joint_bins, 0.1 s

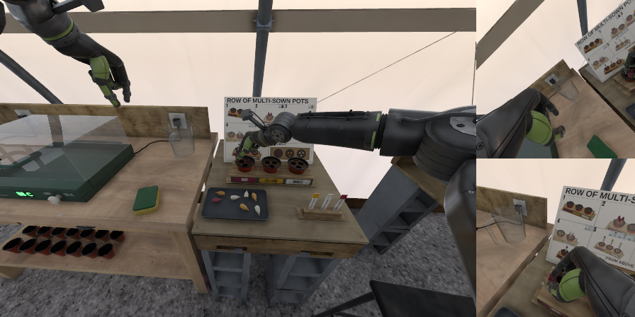R joints 113 20 -117 81 96 -31 71, 609 29 121, -5 52 -85, 100 9 0, 3, tips 16 34 124, 16 59 125, 7 44 68, -10 42 61, -21 41 55. L joints 123 52 -77 81 86 -99 28, 508 323 349, 0 0 -100, -100 0 0, 12, tips 15 -28 125, 15 -66 125, 6 -44 74, -10 -40 66, -22 -39 59. Torso joints 339. Base. Camera 113 5 462, 81 5 -59, 6 -100 0

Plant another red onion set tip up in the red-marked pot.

129 128 121 131 109 137 161 0 128 128 128 128 128 128 128 128 128 128 128 128 128 128 128 128 128 128 128 128 128 128 32 128 128 128 128 128 128 128 128 128 128 128 128 128 128 128 128 128 128 128
